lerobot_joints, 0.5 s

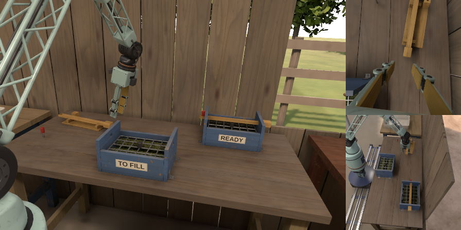R joints 7 34 103 20 45 -105, 783 -12 134, 2 25 -97, 99 -11 -1, 60. Torso joints 57. Base. Camera -301 -507 580, 92 17 -37, 19 -98 4
{"j1.pos": 7.3, "j2.pos": 34.2, "j3.pos": 103.3, "j4.pos": 20.4, "j5.pos": 45.3, "j6.pos": -105.4, "grip.pos": 34, "t1.pos": 57.1, "forward.pos": 0.0, "left.pos": 0.0, "turn_left.pos": 0.0}

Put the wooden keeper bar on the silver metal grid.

{"j1.pos": 4.9, "j2.pos": 36.5, "j3.pos": 103.6, "j4.pos": 30.4, "j5.pos": 42.7, "j6.pos": -109.4, "grip.pos": 34, "t1.pos": 57.1, "forward.pos": 0.0, "left.pos": -0.2, "turn_left.pos": 0.0}
